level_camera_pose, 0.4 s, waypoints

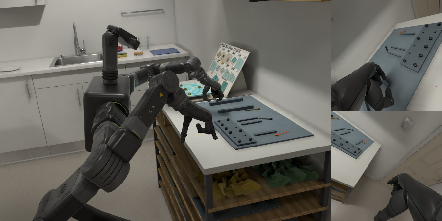R 78 459 939, 0 100 0, 100 0 9, 65, tips 15 -9 124, 15 99 126, 7 44 74, -10 40 66, -21 39 60. L 207 564 1553, 0 100 0, -98 0 20, 14, tips 17 -26 107, 17 -67 108, 7 -43 74, -10 -40 66, -21 -39 60. Base. Camera 645, -3 36 93, 100 7 0
R519615485500600500600500509065t500500500i500500500m500500500r500500500l500500500 L552641638500600500402500520014t500500500i500500500m500500500r500500500l500500500 B500500500

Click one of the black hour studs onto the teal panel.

R520615485500600501600500509065i500504499m500500499r500500499 L565641602500600500406500535015t500499500l500500499
